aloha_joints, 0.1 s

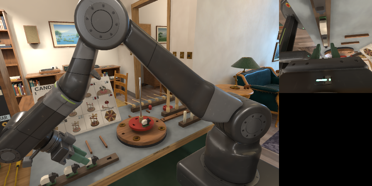R joints -66 61 68 -15 87 -18, 364 396 937, 1 -63 -78, 100 1 0, 32. Torso joints 531. Base. Camera -129 443 1319, 82 -49 -31, -53 -85 -4
[-1.160, 1.064, 1.187, -0.262, 1.527, -0.320, 0.29, 0.531, 0.000, 0.000, 0.000]

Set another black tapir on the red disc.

[-1.150, 1.073, 1.232, -0.270, 1.473, -0.314, 0.29, 0.531, 0.000, 0.000, 0.000]
